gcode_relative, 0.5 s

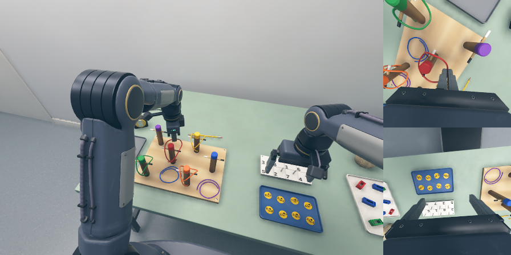R 399 -198 1009, 0 0 -100, 0 100 0, 110. L 520 213 921, 0 0 -100, 93 38 0, 3. Base. Head 14 46. Camera 51 19 1505, 67 17 -72, 24 -97 0

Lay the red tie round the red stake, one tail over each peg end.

T2 G91 G1 X-0.5 Y1.1 Z-8.7 A-0.1 B0.2 C-5.4 S13.5
